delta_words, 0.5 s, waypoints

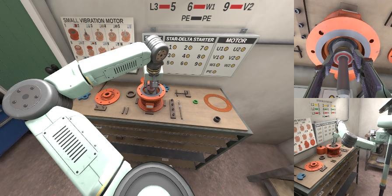R 26 341 458, -2 93 35, -100 0 -6, 45. Base. Head 9 43. Camera 492, 0 68 73, 100 0 0

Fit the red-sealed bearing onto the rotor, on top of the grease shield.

R right 0 tipnear 1 open 15
